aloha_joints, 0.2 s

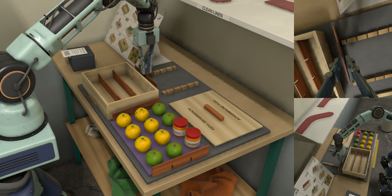R joints -12 58 31 67 -29 63 -46, 587 293 81, 0 0 -100, 100 -1 0, 20. Torso joints 372. Base. Camera 3 -767 700, 41 74 -54, 87 -49 0
[-0.203, 1.009, 0.540, 1.161, -0.510, 1.103, -0.800, 0.14, 0.372, 0.000, 0.000, 0.000]

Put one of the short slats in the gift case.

[-0.202, 1.007, 0.540, 1.165, -0.511, 1.096, -0.800, 0.14, 0.372, 0.000, 0.000, 0.000]
